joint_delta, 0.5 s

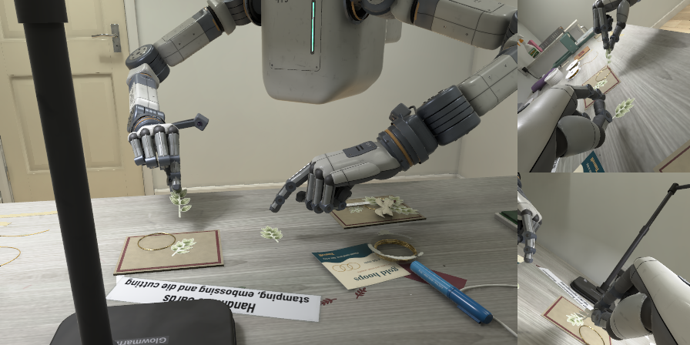R joints 52 35 -83 86 -144 -12 -156, 503 56 69, 37 63 -68, 37 57 73, 0, tips 15 39 124, 17 50 125, 7 44 65, -10 42 58, -22 41 52. L joints 6 74 -28 98 124 -36 -69, 418 262 31, 19 -24 -95, -62 72 -31, 0, tips 33 -78 95, 29 -110 121, 6 -41 64, -10 -38 59, -22 -37 55. Torso joints 509. Camera 904 551 296, -73 -60 -32, -63 78 -2

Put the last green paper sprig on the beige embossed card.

R602347391268499441605500t501507498i501494498m500500500r500499501l501499501 L501500498502497502503500t500500500i500500500m500500500r500500500l500500501
